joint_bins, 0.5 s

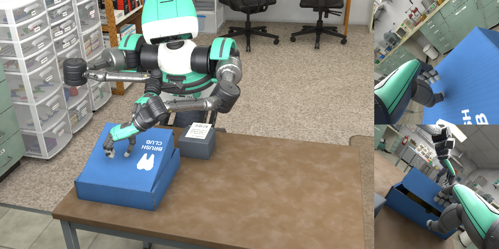R joints 117 31 -97 139 22 -100 101, 502 -1 121, 53 4 -85, 85 5 53, 50, tips 15 14 125, 21 79 125, 5 79 125, -13 79 121, -28 81 110. L joints 104 14 -60 52 99 -70 -44, 711 -21 137, 6 -20 -98, -25 95 -21, 30, tips 15 -24 124, 21 -69 125, 4 -69 125, -12 -70 121, -28 -72 109. Torso joints 78. Base. Camera 1814 587 926, -83 -27 -49, -29 96 -5

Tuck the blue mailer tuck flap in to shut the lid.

123 129 117 122 108 135 131 134 128 128 128 128 128 128 127 129 129 128 128 128 128 128 128 127 129 128 130 128 129 128 80 128 128 128 128 128 128 128 128 128 128 128 128 128 128 128 128 128 128 128
